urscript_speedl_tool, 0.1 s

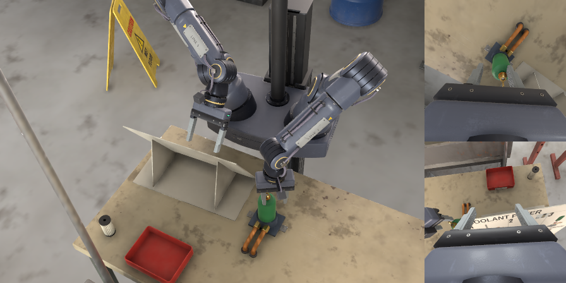R -124 1106 979, -32 79 -52, -85 0 53, 89. L 83 1262 865, 0 100 0, -100 0 -3, 53. Base. Camera 2247, -6 75 66, 100 9 0

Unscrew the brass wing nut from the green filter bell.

speedl(in_tool([0.002, 0.004, 0.003, 0.00, 0.00, 0.00]), a=5) # right
rq_move(48) # right
speedl(in_tool([-0.080, 0.044, 0.004, 0.00, 0.00, 0.00]), a=5) # left
rq_move(132) # left
set_base([0.000, 0.000, 0.00])
